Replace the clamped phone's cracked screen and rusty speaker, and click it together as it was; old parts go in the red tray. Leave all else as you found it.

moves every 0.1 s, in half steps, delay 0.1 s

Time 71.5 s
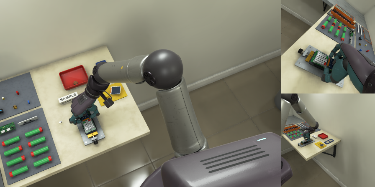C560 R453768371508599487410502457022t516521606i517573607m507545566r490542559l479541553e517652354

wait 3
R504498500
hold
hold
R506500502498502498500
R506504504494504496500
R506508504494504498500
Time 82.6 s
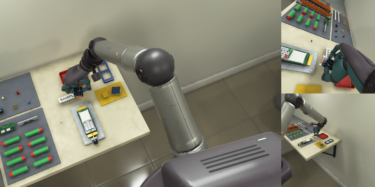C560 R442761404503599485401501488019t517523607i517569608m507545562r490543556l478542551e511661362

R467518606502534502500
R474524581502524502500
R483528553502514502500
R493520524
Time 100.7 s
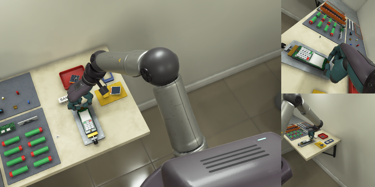C560 R448765384505599486407500463001t517535606i518559608m506544574r491540566l479539559e515656359

R504504492
R507510486
R507514486
R506514492
R502512498
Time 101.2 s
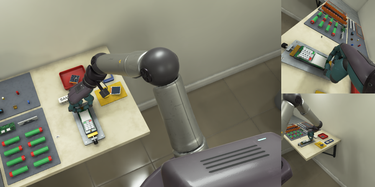C560 R448768382505599486407500462001t517535606i518559608m506544574r491540566l479539559e515656359

R502508500
R502504500
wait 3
Rt500497500i499504500
Ri499505500
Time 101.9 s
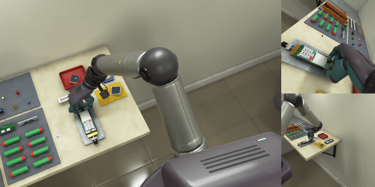C560 R448769382505599486407500463002t517534606i518559607m506544574r491540566l479539559e515657359

Rt500497500i499505500
Rt500498500i499504500
Rt500498500
R502496498i499502501
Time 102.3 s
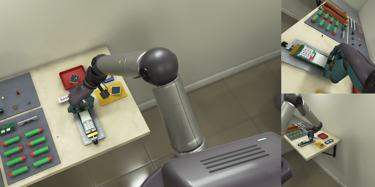C560 R448769382505599486407500463007t517532606i518564607m506544574r491540566l479539559e515657359

R502490500
R500484502t500503499i500498499m500500499r500500499l500500499
R500480504t501506498i501494497m500500497r500500497l500500497
R498482508t501507498i501493497
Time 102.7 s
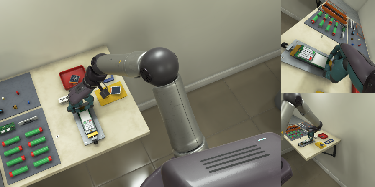C560 R448767383505599486407500462005t517533605i518563607m506544573r491540565l479540558e515656359

R499488510t500499501i500500501m500500501r500500501l500500501
Rt500496502l500500502
R500498504
Rl500500501
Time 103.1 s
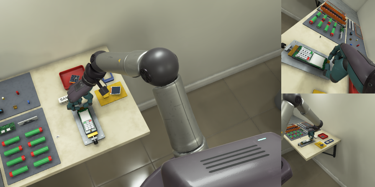C560 R448766384505599486407500463006t518532606i518563608m506543574r491540566l479539559e515656358

Rm500500501
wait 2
R496486492
R487474481
R464468454500496500500
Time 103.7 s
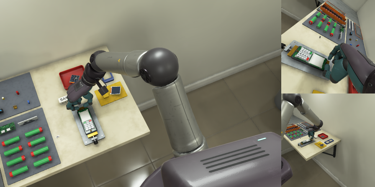C560 R447764383505599486407500463006t518532607i518563608m506543574r491540566l479539559e515655357

R442474429500490500500
R423486408500486500500e467500472
R417500402500484500500e459508476
R421524406500486500500e451522486
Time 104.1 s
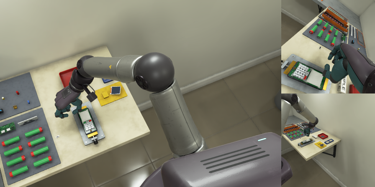C560 R435761370507599487410500456006t518532607i518563608m506543574r491540566l479539559e510654352

R434546417500488500500e448532497
R455556444500490500500
R476550467
R493532488
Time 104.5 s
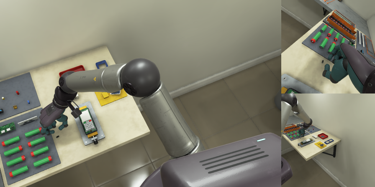C560 R426770359508599487413501451006t518532607i518563608m506543574r491540566l479539559e502660352

R500514496
hold
hold
hold
R504506492500496502500
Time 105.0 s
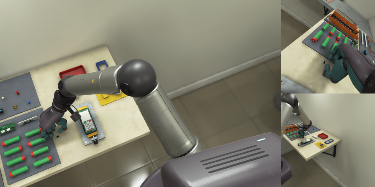C560 R425772358508599487413500450006t518532607i518563608m506543574r491540566l479539559e501661353

R505512484500492502500
R505516484500492502500
R503514490
R504510496
